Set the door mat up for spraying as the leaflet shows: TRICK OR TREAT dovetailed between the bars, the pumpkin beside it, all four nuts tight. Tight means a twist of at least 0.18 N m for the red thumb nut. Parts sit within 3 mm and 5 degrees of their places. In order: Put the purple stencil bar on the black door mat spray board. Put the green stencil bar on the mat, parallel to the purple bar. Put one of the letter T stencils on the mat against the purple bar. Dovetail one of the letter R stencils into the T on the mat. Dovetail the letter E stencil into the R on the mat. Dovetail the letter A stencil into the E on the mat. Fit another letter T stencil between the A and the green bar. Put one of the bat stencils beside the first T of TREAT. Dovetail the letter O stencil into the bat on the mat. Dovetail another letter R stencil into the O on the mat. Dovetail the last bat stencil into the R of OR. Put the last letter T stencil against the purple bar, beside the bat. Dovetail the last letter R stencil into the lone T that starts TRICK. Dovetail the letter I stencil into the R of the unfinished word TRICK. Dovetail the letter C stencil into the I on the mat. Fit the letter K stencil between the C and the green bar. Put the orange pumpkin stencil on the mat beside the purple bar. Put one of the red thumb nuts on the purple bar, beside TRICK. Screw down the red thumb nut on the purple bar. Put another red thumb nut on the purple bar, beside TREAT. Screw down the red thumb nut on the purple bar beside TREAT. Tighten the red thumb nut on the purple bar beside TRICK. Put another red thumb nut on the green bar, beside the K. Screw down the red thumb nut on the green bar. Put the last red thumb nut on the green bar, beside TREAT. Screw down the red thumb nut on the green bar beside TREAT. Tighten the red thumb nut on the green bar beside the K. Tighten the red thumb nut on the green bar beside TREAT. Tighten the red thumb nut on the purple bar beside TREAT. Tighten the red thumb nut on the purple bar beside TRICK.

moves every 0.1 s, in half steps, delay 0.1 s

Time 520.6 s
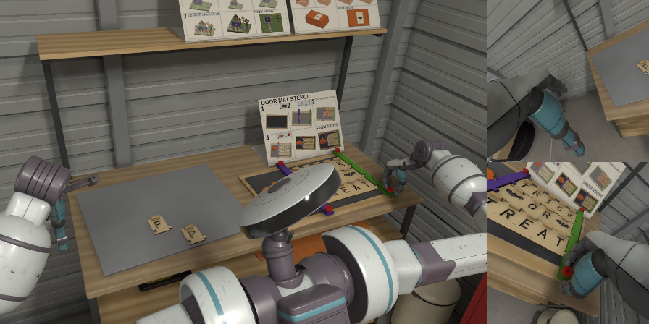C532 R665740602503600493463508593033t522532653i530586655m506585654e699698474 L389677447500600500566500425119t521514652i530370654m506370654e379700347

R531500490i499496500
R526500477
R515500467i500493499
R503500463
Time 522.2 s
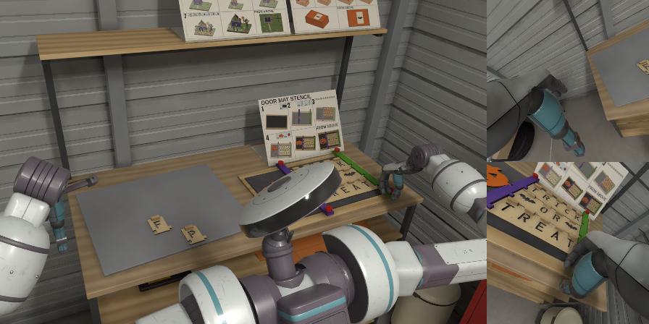C532 R657740594503600493464507593029t522532653i530584654m506580653e701698467 L389677446500600500566500425119t521514652i530370654m506370654e379700346

R512500530
R521500522
R525500515m499498499
R525500510m499496499
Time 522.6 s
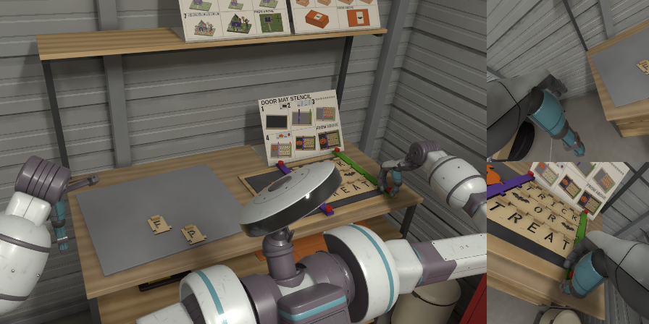C532 R660741600503600492464508593034t522532653i530584654m507589656e699698473 L389677447500600500566500425119t521514652i530370654m506370654e379700347

R525500510m499495499
R525500510
R529500508
R532500499
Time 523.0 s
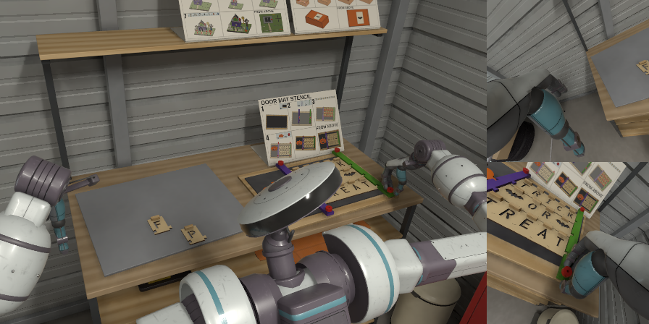C532 R665741602503600493463508593032t522532653i530586655m505585655e699698474 L389677447500600500566500425119t521514652i530370654m506370654e379700346

R530500488i500496500
R526500477
R515500470i500493499e507510473
R503500463i500491498
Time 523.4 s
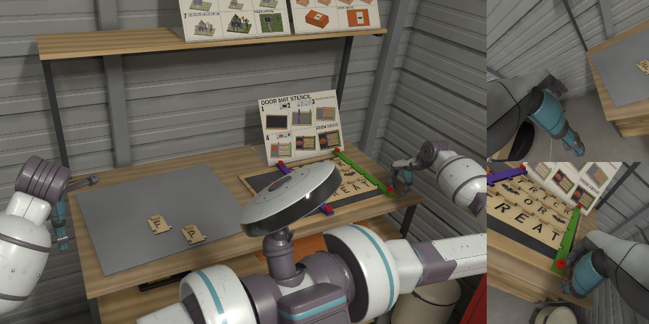C532 R671741601503600493464508593034t522532653i530589656m505584655e700698471 L389677447500600500566500425119t521514652i530370654m506370654e379700347

R490500464i501490498
R478500471i501496499
R471500483
R471500492i500503501
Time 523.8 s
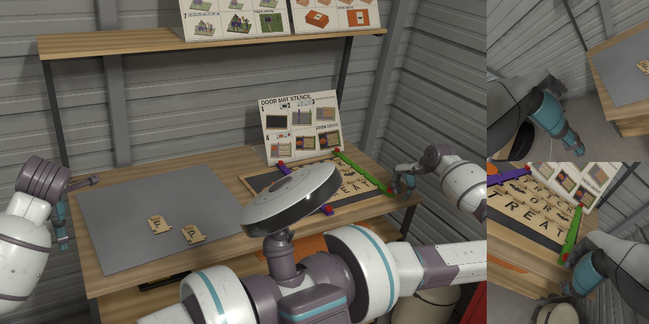C532 R669741593503600493464508593029t522532653i530579653m505584655e701699465 L389677447500600500566500425119t521514652i530370654m506370654e379700347

R474502492i500504501
R471504487i500503501
R463506490i500502500
R460508499497498499500m502505501
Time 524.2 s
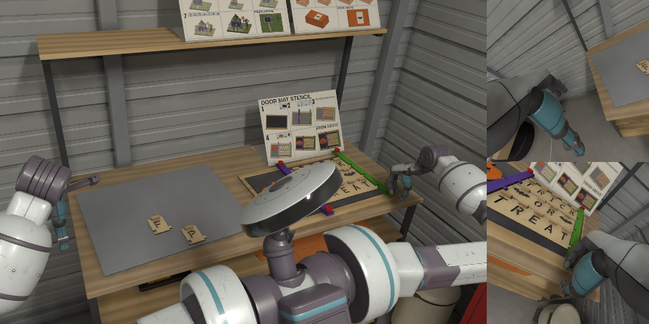C532 R665740592503600494465507593028t522532653i530582655m504580653e702699464 L390677447500600500566500425119t521514652i530370654m506370654e379700347

R464508515m502508502e496506524
R473508526m502510503e494504529
R488508533m501510503
R501506532m500509503
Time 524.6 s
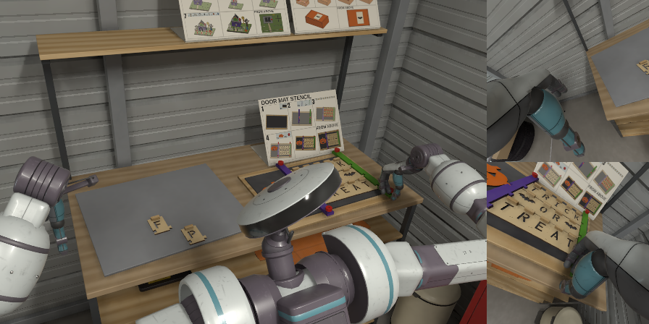C532 R657740594504600493464507593029t522532653i530583654m507580653e701699467 L389677446500600500566500425119t521514652i530370654m506370654e379700346

R511500529
R520498525
R522498521m499498499
R520498521m499495499
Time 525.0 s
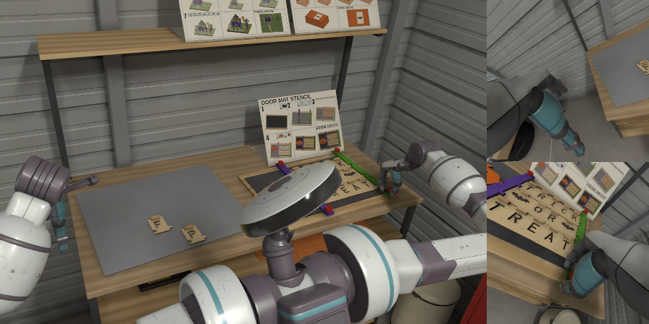C532 R659741600503600492464508593034t522532653i530583654m507589656e699698473 L389677447500600500566500425119t521514652i530370654m506370654e379700347

R513498513m499495499
hold
R500500500
hold
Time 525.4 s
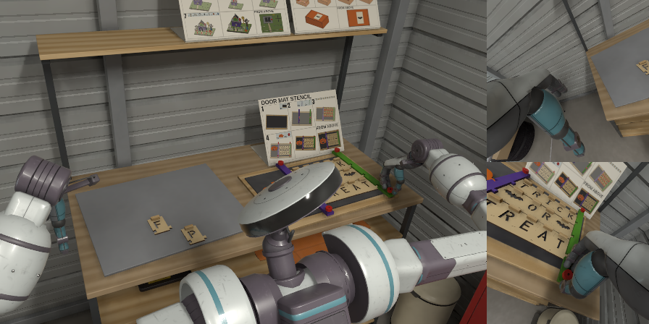C532 R662740603503600492464508593031t522532653i530583654m506584655e699697475 L389677447500600500566500425119t521514652i530370654m506370654e379700347

R502500499
R513502499
R524502497
R531502497
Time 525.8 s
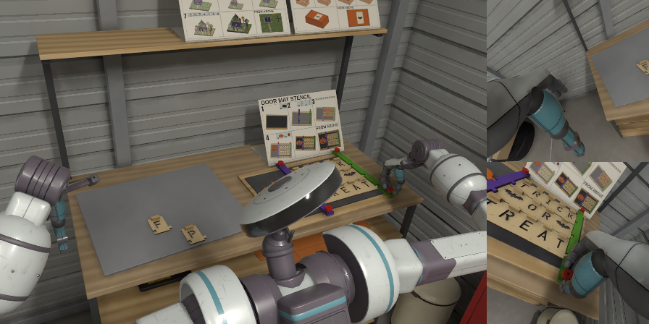C532 R663741603504600493464508593031t522532653i530583654m506584655e699697475 L389677447500600500566500425119t521514652i530370654m506370654e379700347

R533500496e502508492
R531502490
R527502479i499494499
R516500469i500493499
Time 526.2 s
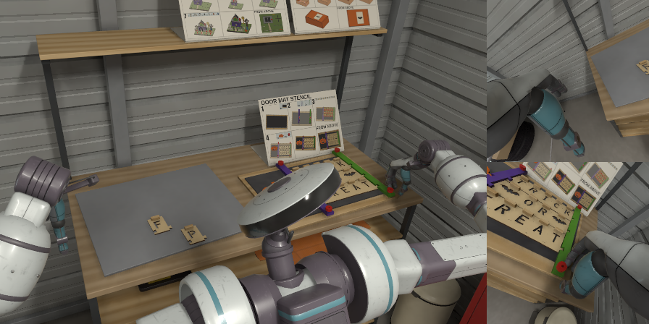C532 R669741602503600493464508593034t522532653i530589655m506584655e699699473 L389677447500600500566500425119t521514652i530370654m506370654e379700347

R503500463i500492499
R488500465i501492499
R478500471
R473502483
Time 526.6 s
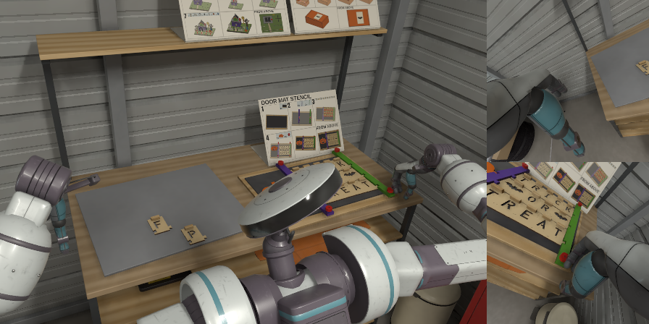C532 R671741595503600493465508593030t522532653i529581654m506584655e701699466 L389677447500600500566500425119t521514652i530370654m506370654e379700347

R473502491i500502500
R473502491i500504501e499506503
R469504488
R465506493
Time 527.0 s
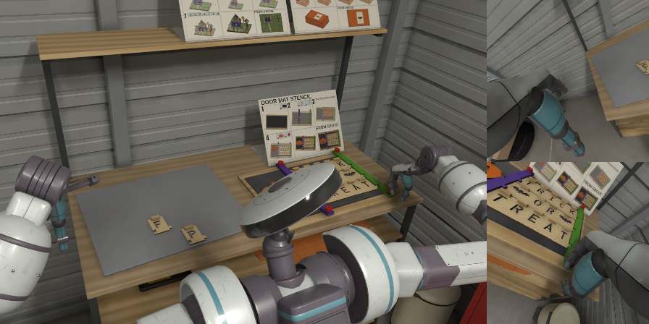C532 R666740592504600494465507593029t522532653i530582654m505582654e701699464 L389677447500600500566500425119t521514652i530370654m506370654e379700347

R465506500m501506502
R466508514m501508502
R473508526m501509502
R487506532m500510503
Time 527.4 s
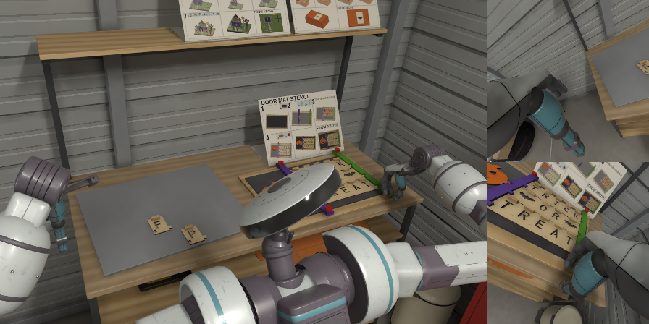C532 R659740592504600494465507593028t522532653i530583655m506578653e701699465 L389677446500600500566500425119t521514652i530370654m506370654e379700347

R500504535m500509503
R512502530m499505502
R522502524
R525500515m499500500
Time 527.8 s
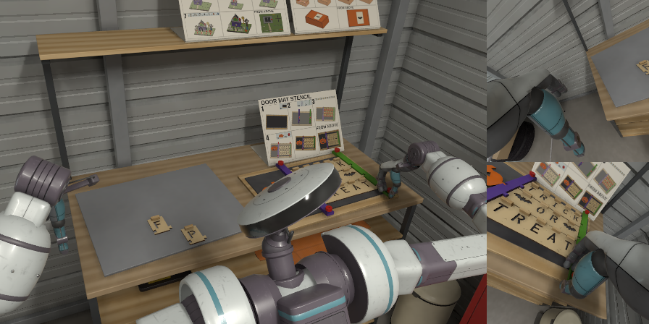C532 R658741598503600493464508593033t522532653i530583655m507589656e700698472 L389677447500600500566500425119t521514652i530370654m506370654e379700347

R527500509m499498500
R527502509m499497499e499506505
R526500512m500496499
R530500510i500498499
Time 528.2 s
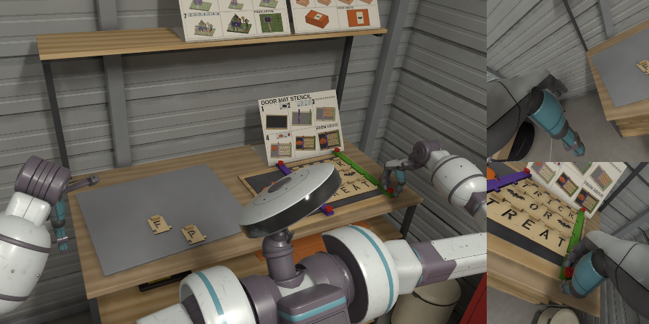C532 R663741601503600493464508593034t522532653i530585655m505587656e699698473 L389677447500600500566500425119t521514652i530370654m506370654e379700347

R533500501m500498499
R530502488i499496498
R526500477i499494499m500499500
R513500468
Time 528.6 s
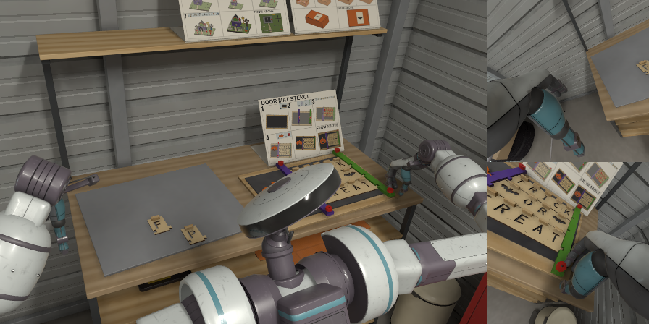C532 R670741602503600493464508593034t522532653i530588655m505584654e700698473 L389677447500600500566500425119t521514652i530370654m506370654e379700347

R503500463i500492499
R488500465i501492499
R479500473i501496499e504508484
R473500483i501500500
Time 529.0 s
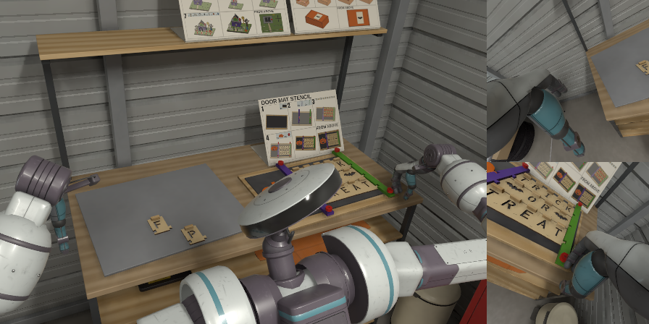C532 R671741595503600493464508593030t522532653i529581654m506584655e701698466 L389677447500600500566500425119t521514652i530370654m506370654e379700347

R473502491i501502500
R478504483i500503501
R475502475i500503501
R464504480
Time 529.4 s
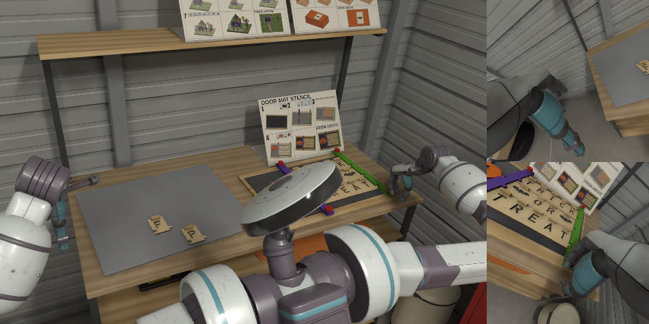C532 R667740592504600494465507593030t522532653i530581654m504583654e702699463 L389677447500600500566500425119t521514652i530370654m506370654e379700347

R456506497m502502500
R457506517
R466506533e491498543
R481502542e490502546
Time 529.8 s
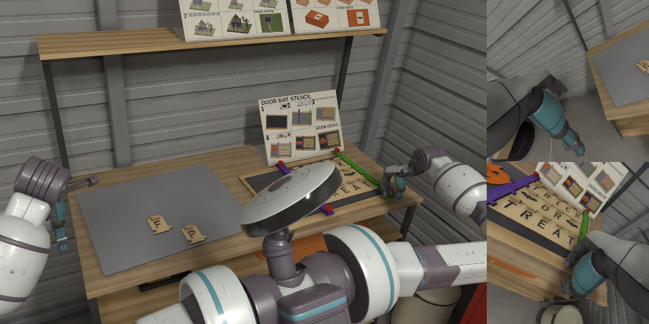C532 R658741591504600493464508593031t522532653i530583655m506584654e701698465 L389677446500600500566500425119t521514652i530370654m506370654e379700346

R497498542m499500500
R525494541
R544498534
R534496521m500499500
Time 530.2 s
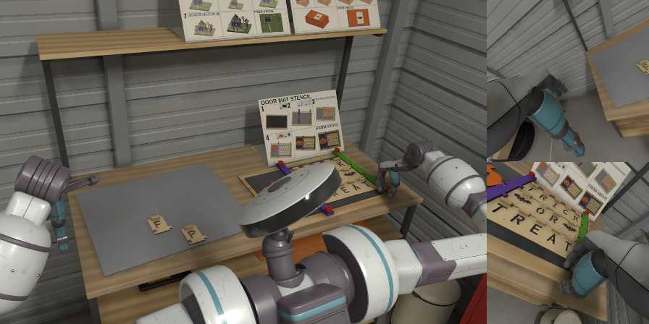C532 R658741600503600492464508593031t522532653i530583655m506585654e699698473 L389677447500600500566500425119t521514652i530370654m506370654e379700347

hold
R501500502
hold
hold
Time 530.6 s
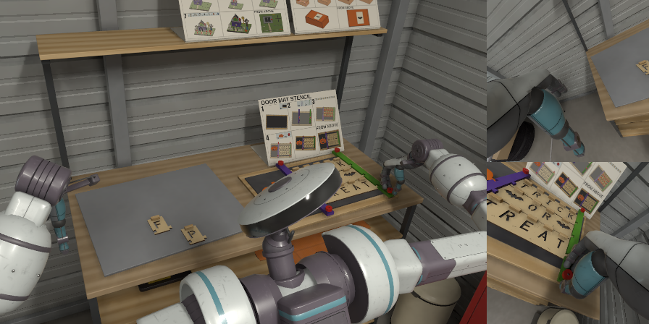C532 R662740602503600493464508593031t522532653i530583655m506584654e699697475 L389677447500600500566500425119t521514652i530370654m506370654e379700347

R503506501509500504500
R505508501516494507500
R506506499513468506500e503512489
R503502501504440502500
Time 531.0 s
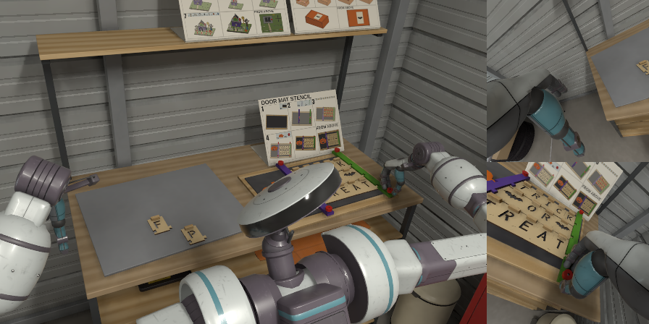C532 R663741603501600498462502593031t522532653i530583655m506584654e700698472 L389677447500600500566500425119t521514652i530370654m506370654e379700347

R501502502500424500500
R498502504498416501500
R499500503498432501500
R501500502498466501500
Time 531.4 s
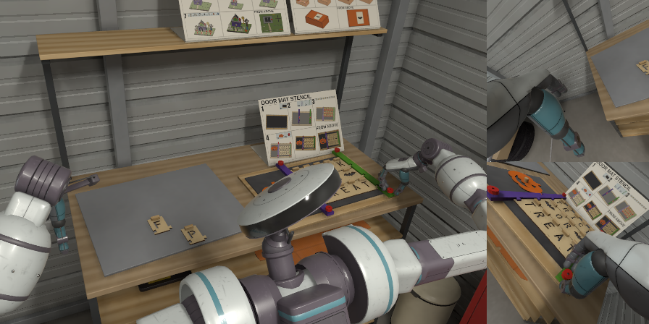C532 R663742603501600501421500562031t522532653i530583655m506584654e698699480 L389677447500600500566500425119t521514652i530370654m506370654e379700347

hold
hold
R500502500
hold
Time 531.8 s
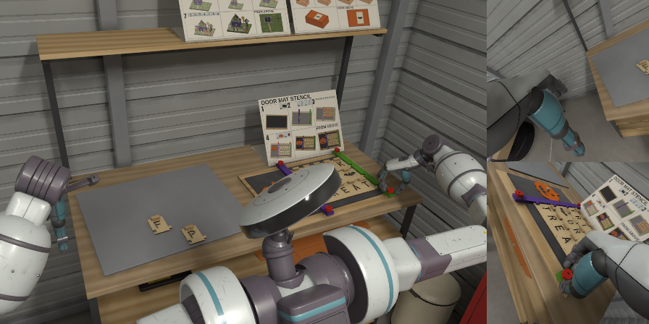C532 R663742603500600501413500549031t522532653i530583655m506584654e696698484 L389677447500600500566500425119t521514652i530370654m506370654e379700347

hold
R500500500
hold
R498502501500498500500
Rt500503500i500496500m500497500
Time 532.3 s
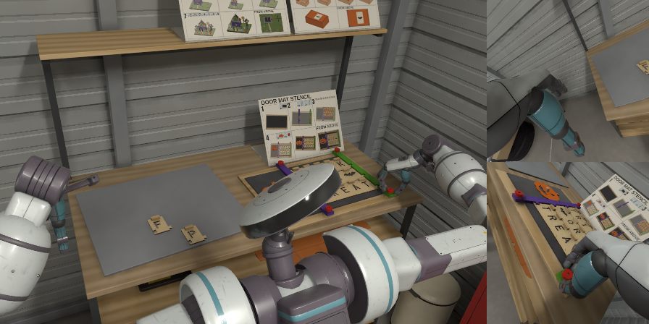C532 R663742603500600501413500549031t522532653i530583655m506583654e696698484 L389677447500600500566500425119t521514652i530370654m506370654e379700347

Rt500506500i500493500m500494500
Rt500509501i500494500m500491501
Rt500509500i500494499m500496500
R503502501t500498500i500493499m500495500
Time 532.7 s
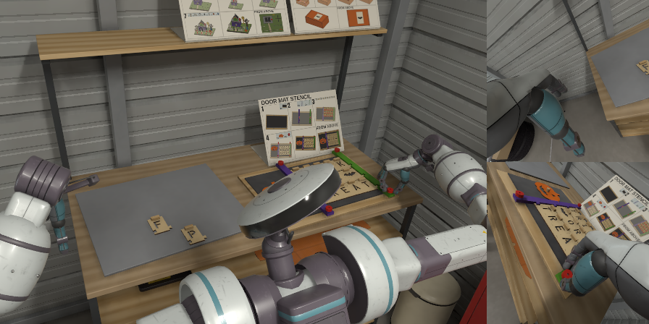C532 R663742603500600501412500548020t521537654i530578655m506576655e696698484 L389677447500600500566500425119t521514652i530370654m506370654e379700347

Rt500506498i500495499m500499499
Rt501516495i499488496m500496498
Rt503527491i499484494m500494497
R501502502499508498500t503528490i499482493m500494497e503508493
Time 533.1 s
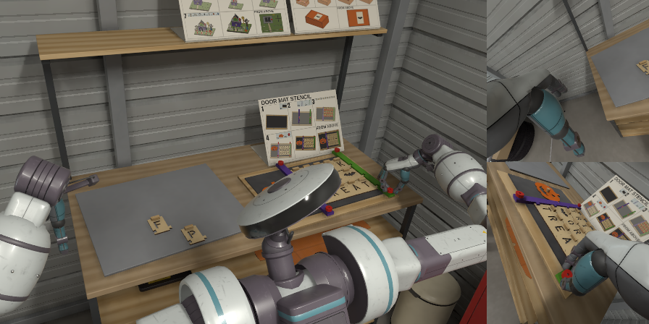C532 R663742603500600501412500548016t521538653i530576655m506573653e696698484 L389677447500600500566500425119t521514652i530370654m506370654e379700347

R501502502499524498500m500494498e508508479
R501502502502534499500t503526491
R501502502502536499500
R501502502500536500500t504526491
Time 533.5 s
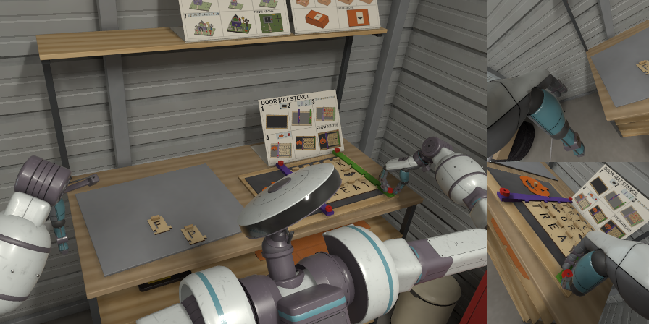C532 R663742603500600501422500563014t520539653i531576654m505573653e697699480 L389677447500600500566500425119t521514652i530370654m506370654e379700347

R499502503500538500500
R501502502502538499500e509504469
R501502502502536499500
R501502502502536499500
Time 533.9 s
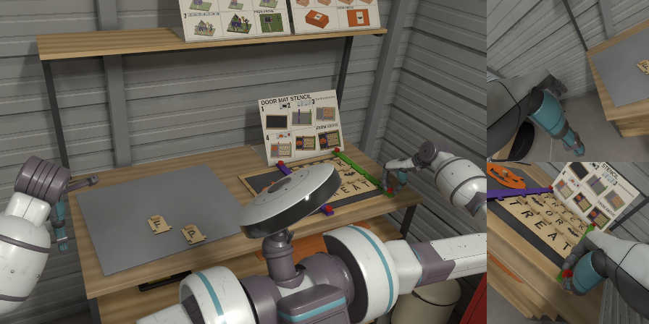C532 R663742603500600500442500582014t518539653i531575654m505573654e699699475 L389677447500600500566500425119t521514652i530370654m506370654e379700347

R501502502500538500500t508526492i499484495m501493497
R501502502500538500500
R501502502502538499500
R501502502502538499500t510525492i498486495e503500489
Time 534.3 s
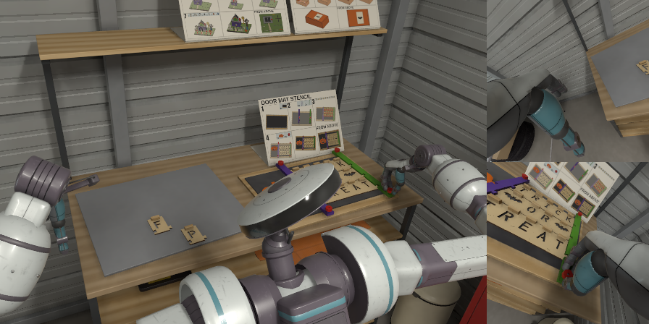C532 R663742603500600501470499595014t517539653i531574654m506574654e700698470 L389677447500600500566500425119t521514652i530370654m506370654e379700347

R501504502500536500500t510524492i498487495
R501504502500528500500t511523493m500493497
Ri498488496m500494497
R501502502t512523493
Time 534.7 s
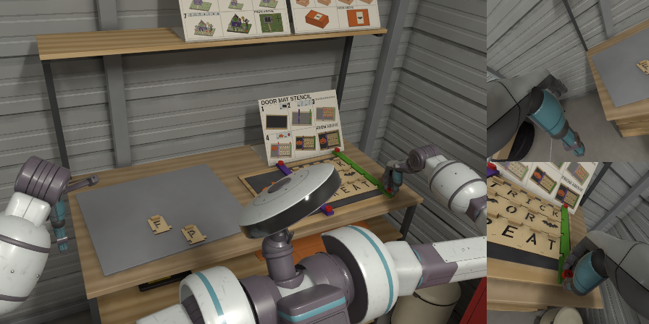C532 R663742603500600501488499599014t517539653i531574654m506574654e700698469 L389677447500600500566500425119t521514652i530370654m506370654e379700347

R501502502499502498500
hold
Rt512522493
R501504502500508500500t513522493
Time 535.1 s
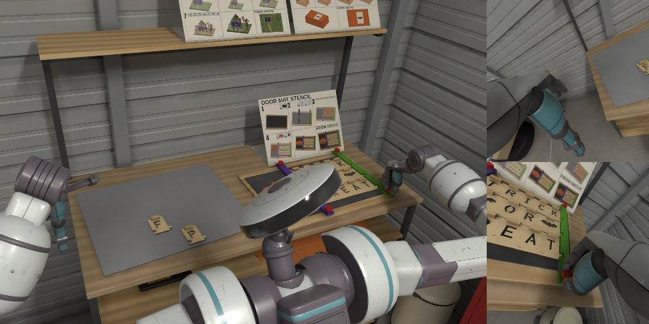C532 R663742603500600501489499599015t517539653i531574654m505573653e700698469 L389677447500600500566500425119t521514652i530370654m506370654e379700347

R501504502500522500500
R501504502499534498500
R501504502499536498500t513523493
R501504502499536498500
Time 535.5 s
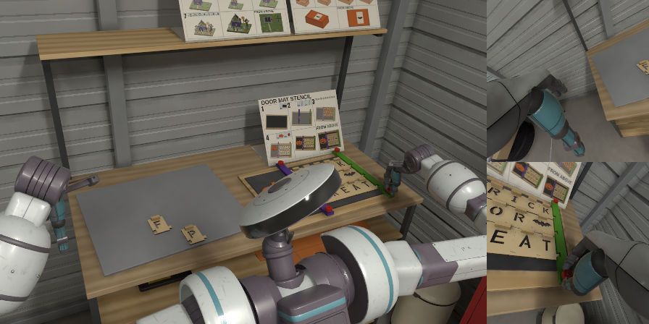C532 R663742603500600501506499600014t518539653i530574654m505573653e700697469 L389677447500600500566500425119t521514652i530370654m506370654e379700347

R501504502499536498500e496502516
R503502501500536500500
R503502501502536499500t505523492m501492497
R503502501499536498500i499488496
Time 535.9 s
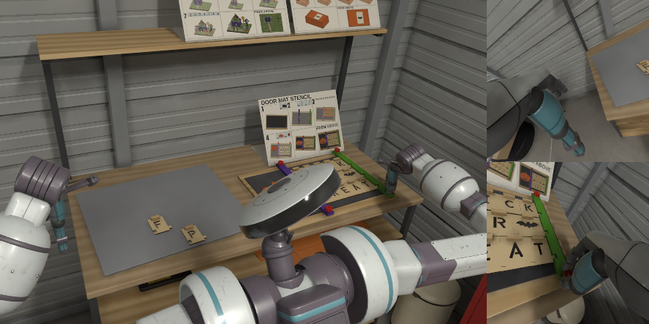C532 R662742603499600501531499595013t523540653i530573654m505574653e700697472 L389677447500600500566500425119t521514652i530370654m506370654e379700347

R504502500499536498500
R503502501499536498500
R504502500499536498500i499489496
R504502500499530498500
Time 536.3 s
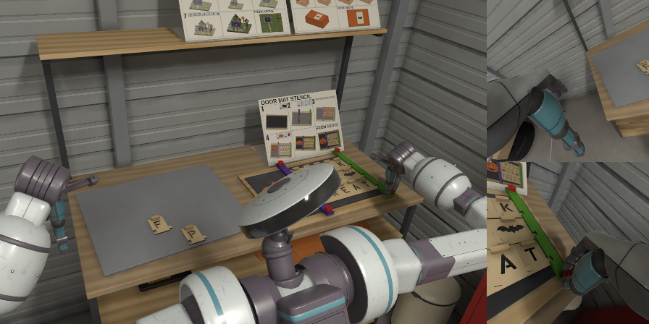C532 R662742604500600501554499584013t522540653i531573654m505575654e699696476 L389677447500600500566500425119t521514652i530370654m506370654e379700347

hold
hold
Rt506522493m501491496
hold
R500500500500500500500
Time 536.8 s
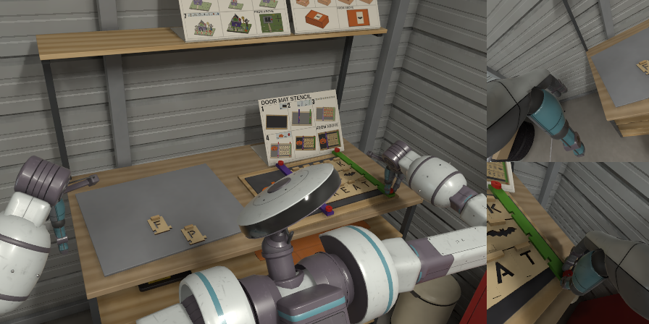C532 R662742604501600501562498578013t522540653i531573654m506575654e698695479 L389677447500600500566500425119t521514652i530370654m506370654e379700347

hold
hold
R502500499
R500500500500500500500
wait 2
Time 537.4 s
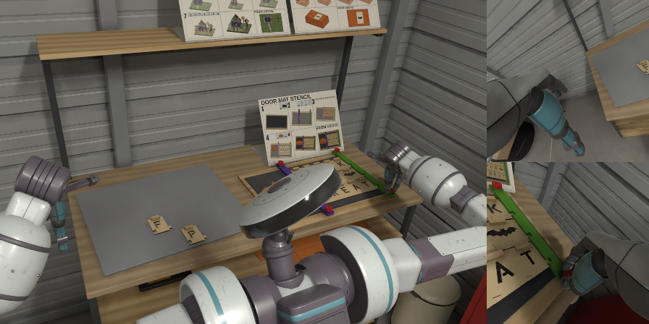C532 R662742604501600502561498579013t522540653i531573654m506574654e698695479 L389677447500600500566500425119t521514652i530370654m506370654e379700347

hold
Rt504515495i499493497m500493497
R502502499498502501500t501504499i500498499m500498499
R503502498t500499500i500501500m500501500
hold
R503502498500502500500t500499500i500501500m500501500
Ri500501500
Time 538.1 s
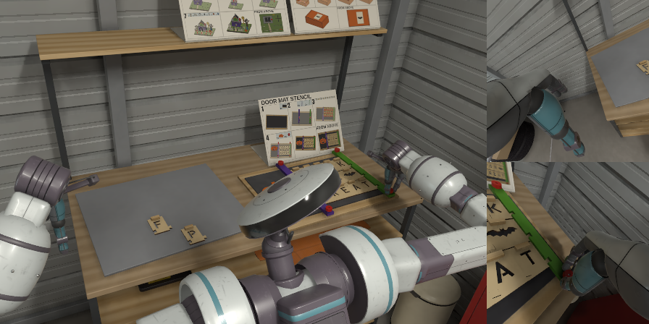C532 R662742604500600501562499579016t522538653i531574654m505576654e698695479 L389677447500600500566500425119t521514652i530370654m506370654e379700347

Rt501497500i500503500m500503500
Rt500493500i499509500m501508500
Ri499511500
Rt499497500i498510501
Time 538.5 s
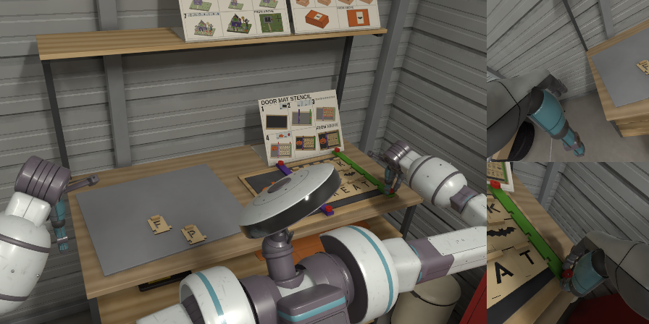C532 R662742603500600501562499578023t522535653i531577654m505579654e698695479 L389677447500600500566500425119t521514652i530370654m506370654e379700347

R501502502500492500500i498507501m500501501
R499502503499460498500i499502500
R500500500497430499500i500498500
R501498497498418501500i501496500e513504452
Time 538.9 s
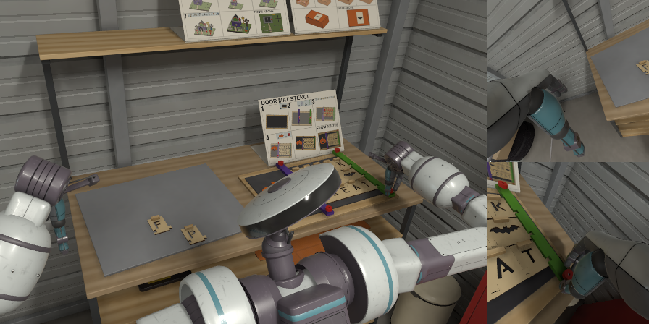C532 R663742604501600500552499585033t522532653i529588655m506584655e698695476 L389677447500600500566500425119t521514652i530370654m506370654e379700347

R499500498501416502500
R493500500502418503500i502492499e506490475
R486500499500422504500i502489498
R481500500499422503500i504487498
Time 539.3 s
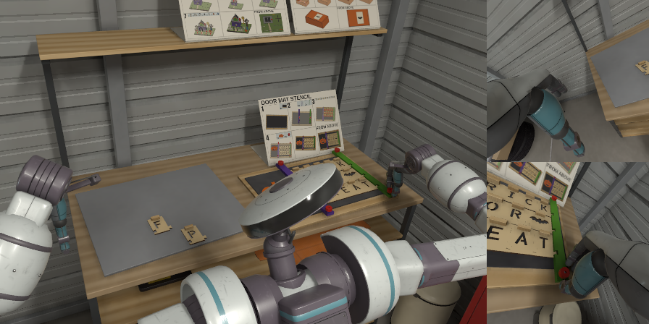C532 R666742603502600501489499599035t522532653i526591656m506584655e701694469 L390677447500600500566500425119t521514652i530370654m506370654e379700347

R484500500499422503500i504489498e493514530
R490498499498432504500i503492499e491516536
R493498497498460504500i503495499
hold
